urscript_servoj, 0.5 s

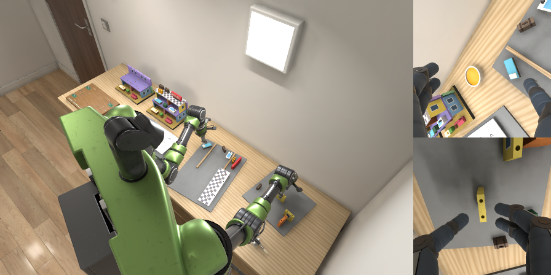R joints -20 39 46 -11 -47 -163, 722 -8 944, 0 0 -100, -99 -13 0, 36, tips 0 -27 146, 12 26 147, -12 26 147. L joints 32 17 94 10 -110 16, 571 510 1017, 53 34 -78, -49 -63 -60, 117, tips 0 68 145, 12 -67 146, -12 -67 147. Torso joints 759. Base. Camera -18 -397 2233, 35 54 -76, 84 -54 1
servoj([-0.3430, 0.6849, 0.8071, -0.1906, -0.8145, -2.8456]) # right
rq_move(183) # right
set_thumb([0.000, -0.027, 0.146]) # right
set_index([0.012, 0.026, 0.147]) # right
set_middle([-0.012, 0.026, 0.147]) # right
servoj([0.5650, 0.2913, 1.6329, 0.1828, -1.9170, 0.2776]) # left
rq_move(18) # left
set_thumb([0.000, 0.068, 0.145]) # left
set_index([0.012, -0.067, 0.146]) # left
set_middle([-0.012, -0.067, 0.147]) # left
set_torso([0.759])
set_base([0.000, 0.000, 0.0000])

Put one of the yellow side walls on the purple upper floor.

servoj([-0.3429, 0.6875, 0.7728, -0.1934, -0.7772, -2.8424]) # right
rq_move(182) # right
set_thumb([0.000, -0.027, 0.145]) # right
set_index([0.012, 0.026, 0.146]) # right
set_middle([-0.012, 0.026, 0.146]) # right
set_index([0.012, -0.066, 0.146]) # left
set_middle([-0.012, -0.066, 0.147]) # left
set_base([0.000, 0.000, -0.0002])
